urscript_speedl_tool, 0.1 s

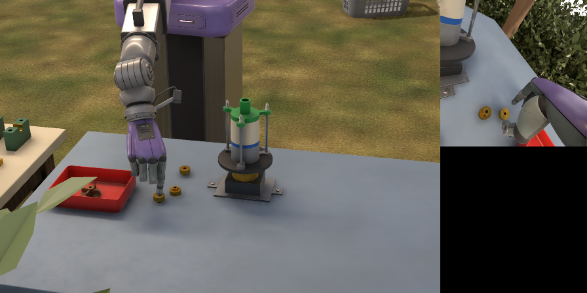R -144 718 1189, 0 100 1, 26 1 -97, 18, tips 15 21 122, 15 74 123, 7 36 87, -8 31 78, -19 32 71. Base. Camera 1561, -1 47 88, 100 2 0

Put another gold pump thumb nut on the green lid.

speedl(in_tool([0.008, 0.000, 0.060, 0.00, 0.00, 0.00]), a=5)
rq_move(203)
set_thumb([0.000, 0.000, 0.000])
set_index([0.000, 0.000, 0.000])
set_middle([0.000, 0.000, 0.000])
set_ring([0.000, 0.000, 0.000])
set_little([0.000, 0.000, 0.000])
set_base([0.000, 0.000, 0.00])
